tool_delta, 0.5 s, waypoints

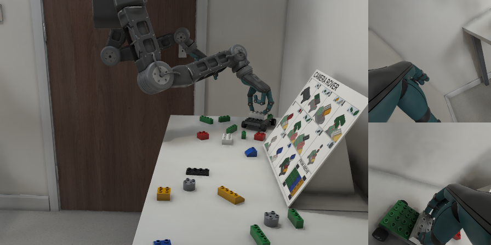R 292 374 1435, 1 100 0, 83 -1 -55, 40, tips 15 19 124, 24 74 126, 6 74 125, -10 40 66. L 98 328 1855, 1 100 0, -100 1 -6, 96, tips 15 12 123, 21 -106 124, 4 -106 125, -13 -107 122. Base. Camera 449, 0 29 96, 100 -1 0

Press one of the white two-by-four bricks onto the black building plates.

R494491523501499501477t501522494i498487497m500490498r500500495 L499502501499501500500 B499500500
